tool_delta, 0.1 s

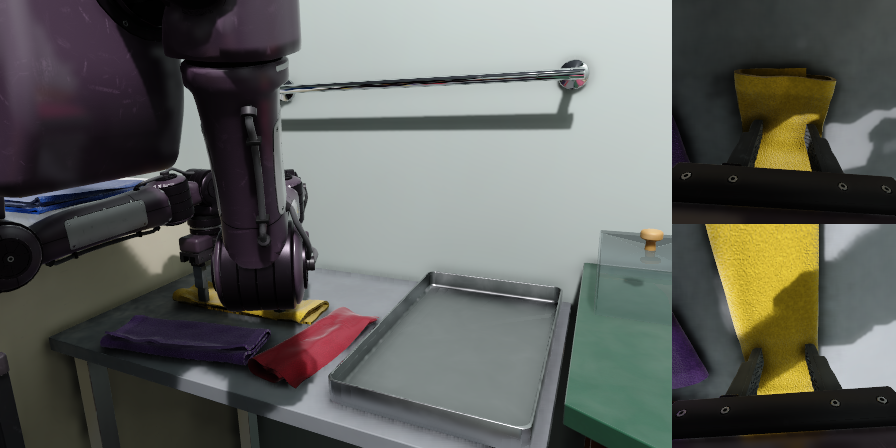R -105 360 862, 0 100 0, 45 0 90, 46. L -260 362 932, 0 100 0, 45 0 89, 46. Base. Camera 1104, -1 25 97, 100 4 0

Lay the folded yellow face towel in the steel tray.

R500500502500500500501 L500500503500500500501
